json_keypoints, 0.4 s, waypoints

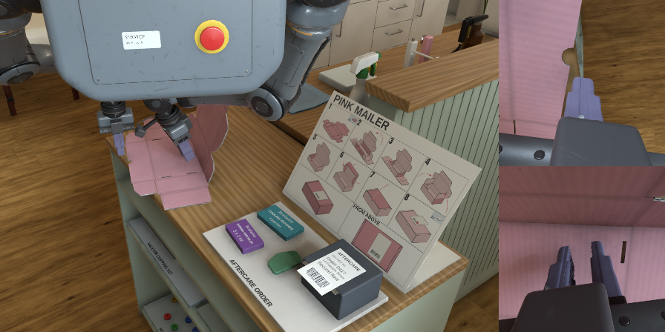R 448 -15 39, 11 -30 -95, -94 -34 0, 22. L 505 176 32, -1 0 -100, -15 99 0, 0. Base. Camera -750 -5 801, 82 -13 -56, -15 -99 1
{"right": {"points": [435.1, 20.8, 153.2, 467.4, -7.6, 39.2, 428.1, -21.9, 39.3]}, "left": {"points": [505.4, 175.7, 152.4, 503.2, 186.1, 32.5, 506.2, 166.3, 32.4]}, "base": [0.0, 0.0, 0.000]}

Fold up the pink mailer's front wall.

{"right": {"points": [435.7, 29.2, 139.9, 499.8, 11.4, 25.7, 394.7, -23.0, 25.6]}, "left": {"points": [509.6, 176.5, 138.1, 507.8, 186.9, 18.1, 510.7, 167.1, 18.1]}, "base": [0.1, -0.4, 0.000]}
